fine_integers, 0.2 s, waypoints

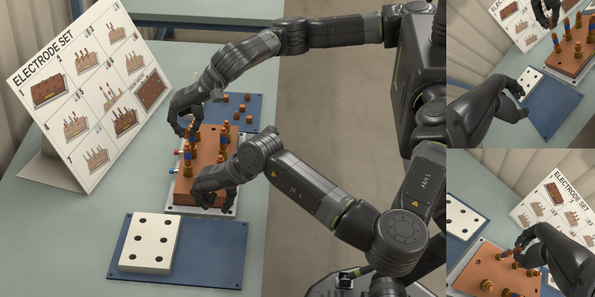R 580 74 186, 0 0 -100, 100 -1 0, 10, tips 16 35 124, 24 60 125, 6 61 125, -10 43 56, -22 42 51. L 482 323 178, 0 0 -100, -94 34 0, 26, tips 15 -26 125, 23 -67 125, 6 -68 125, -10 -40 66, -22 -39 59. Base. Camera 359 1396 1192, 8 -78 -62, -99 -10 0
58049,7387,18590,-22322,-22106,93,1037,1562,3518,12405,2399,6032,12506,613,6079,12496,-1014,4340,5577,-2188,4171,5089,48207,32315,17829,18050,-25692,30,2614,1466,-2625,12469,2349,-6722,12527,606,-6756,12493,-976,-4019,6594,-2150,-3929,5924,0,0,0

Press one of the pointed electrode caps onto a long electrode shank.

58170,7868,17775,-22329,-22122,-13,0,1745,5300,11789,2226,5163,12201,600,5237,12150,-1046,4286,5592,-2148,4171,5090,48212,32310,17847,18052,-25702,19,2595,1483,-2601,12418,2345,-6745,12523,604,-6761,12490,-982,-4004,6518,-2130,-3933,5930,-10,18,1
